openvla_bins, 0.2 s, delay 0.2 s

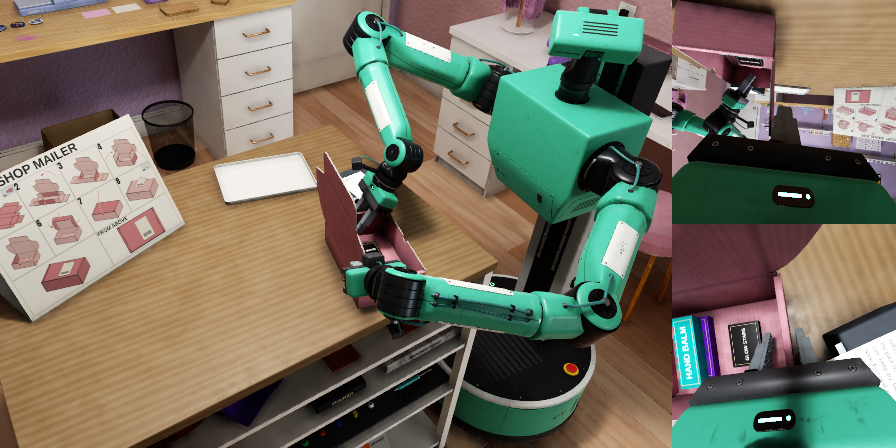R 51 -2 1494, -51 75 42, -32 -62 72, 33. L 40 86 1201, -32 -14 94, -95 12 -30, 0. Base. Camera 1864, 3 -77 -64

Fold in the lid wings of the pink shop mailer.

128 128 128 128 128 128 15 128 128 128 128 128 128 5 128 128 128
